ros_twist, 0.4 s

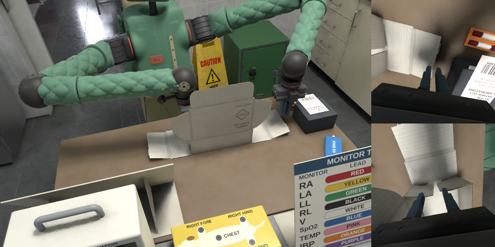R 685 -62 83, 1 1 -100, -99 15 -1, 44. L 748 314 66, 4 -6 -100, 17 98 -5, 12. Base. Camera 1475 -289 832, -72 20 -67, 33 94 -8

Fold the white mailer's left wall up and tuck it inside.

right_twist: {linear: {x: -0.001, y: 0.000, z: 0.000}, angular: {x: 0.00, y: 0.00, z: 0.00}}
right_gripper: {position: 0.046}
left_twist: {linear: {x: 0.007, y: 0.044, z: -0.082}, angular: {x: -0.03, y: 0.05, z: 0.00}}
left_gripper: {position: 0.012}
cmd_vel: {linear: {x: 0.000, y: 0.000}, angular: {z: 0.000}}
